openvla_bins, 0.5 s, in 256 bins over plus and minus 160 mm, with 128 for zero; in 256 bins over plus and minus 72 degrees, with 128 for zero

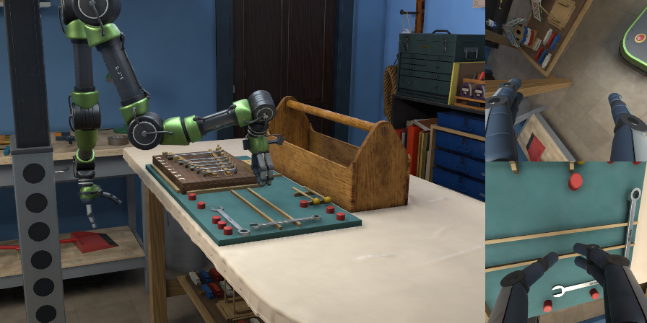R 61 58 1785, 13 99 8, 35 3 -94, 23, tips 0 -20 145, 12 19 147, -12 20 147. L -572 218 2440, 50 77 41, -52 64 -57, 126, tips 0 75 145, 12 -74 147, -12 -74 147. Base. Camera 1528, 0 -97 -23

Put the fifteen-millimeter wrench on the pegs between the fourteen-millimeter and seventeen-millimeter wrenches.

161 159 47 126 128 128 46 128 128 128 128 128 128 128 128 128 128 128 128 128 128 128 255 128 128 128 128 128 128 128 128 128 128 128 128
